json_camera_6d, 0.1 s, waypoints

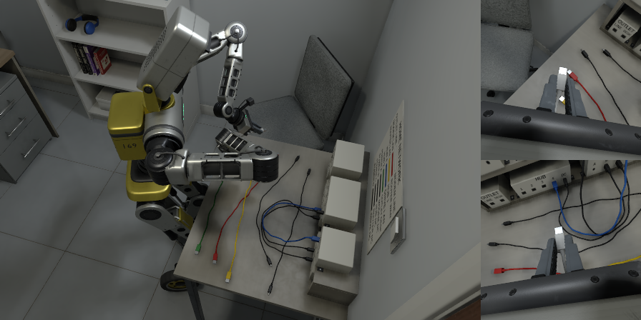R 85 57 1390, 66 64 40, -36 73 -58, 14. L 78 -129 1535, 68 30 66, 23 77 -59, 14. Base. Camera 1285, 1 -61 -79
{"right": {"position": [0.085, 0.057, 1.390], "rotation": [0.663, -0.238, -0.710, -0.359, 0.731, -0.581], "gripper": 0.014}, "left": {"position": [0.078, -0.129, 1.535], "rotation": [0.692, -0.556, -0.460, 0.228, 0.773, -0.591], "gripper": 0.014}, "base": [0.000, 0.000, 0.000]}

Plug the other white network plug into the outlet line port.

{"right": {"position": [0.085, 0.056, 1.391], "rotation": [0.660, -0.234, -0.714, -0.368, 0.728, -0.579], "gripper": 0.000}, "left": {"position": [0.077, -0.128, 1.535], "rotation": [0.692, -0.556, -0.460, 0.228, 0.773, -0.592], "gripper": 0.000}, "base": [0.000, 0.000, 0.000]}
